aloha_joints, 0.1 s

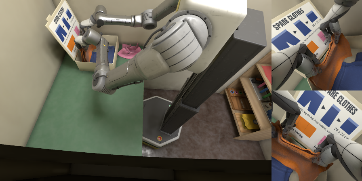R joints 34 17 -26 72 27 -47 4, 783 -145 941, 19 9 -98, 88 42 21, 3, tips 16 37 135, 26 55 136, 8 57 136, -11 50 130. L joints 39 13 -57 77 -4 -60 64, 717 -17 946, 20 -3 -98, -97 13 -21, 3, tips 16 -36 135, 25 -55 136, 7 -54 137, -11 -52 131. Torso joints 913. Base. Camera 88 538 1654, 17 -47 -87, -92 -39 3
[0.688, 0.220, -0.990, 1.341, -0.062, -1.052, 1.123, 0.02, 0.016, -0.036, 0.135, 0.025, -0.055, 0.136, 0.007, -0.054, 0.137, -0.011, -0.052, 0.131, 0.600, 0.289, -0.457, 1.261, 0.464, -0.814, 0.075, 0.03, 0.016, 0.037, 0.135, 0.026, 0.055, 0.136, 0.008, 0.057, 0.136, -0.011, 0.050, 0.130, 0.913, 0.000, 0.000, 0.000]

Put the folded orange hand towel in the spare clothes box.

[0.672, 0.213, -0.992, 1.350, -0.074, -1.068, 1.133, 0.00, 0.021, -0.072, 0.119, 0.020, -0.034, 0.126, 0.005, -0.041, 0.130, -0.011, -0.051, 0.131, 0.588, 0.295, -0.463, 1.265, 0.471, -0.815, 0.064, 0.00, 0.021, 0.075, 0.118, 0.020, 0.034, 0.126, 0.006, 0.044, 0.130, -0.011, 0.049, 0.129, 0.913, 0.000, 0.000, 0.000]
